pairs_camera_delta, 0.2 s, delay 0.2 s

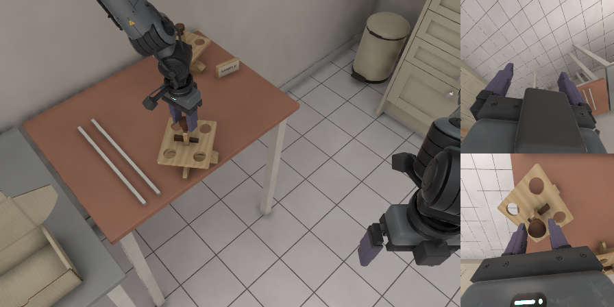R -122 -86 1019, 0 59 81, -80 -48 35, 44. L 262 158 593, 0 59 81, -100 0 0, 94. Base. Camera 935, 0 -59 -81

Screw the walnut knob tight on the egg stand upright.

R: position x=+0 y=+0 z=+0 rotation rx=-0.2 ry=-32.4 rz=-44.7 | L: position x=+0 y=+0 z=+0 | base forward=+0 left=+0 turn_left=+0.0
